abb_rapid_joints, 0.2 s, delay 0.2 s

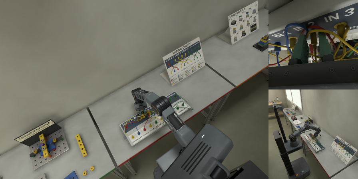R joints -3 62 67 11 83 -164, 540 57 70, -52 17 -84, -30 -95 0, 24. Torso joints 581. Base. Camera -36 319 1287, 55 -22 -81, -54 -83 -13
MoveAbsJ [-2.5,62.2,66.5,11.1,82.9,-164.3], vmax, fine, tool0;
g_MoveTo 23.6;
Set_torso [581.4];
Set_base [0.0,0.0,0.0];

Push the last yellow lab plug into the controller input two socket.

MoveAbsJ [-2.2,61.5,63.4,10.5,86.3,-163.7], vmax, fine, tool0;
g_MoveTo 33.6;
Set_base [-0.1,0.0,0.0];
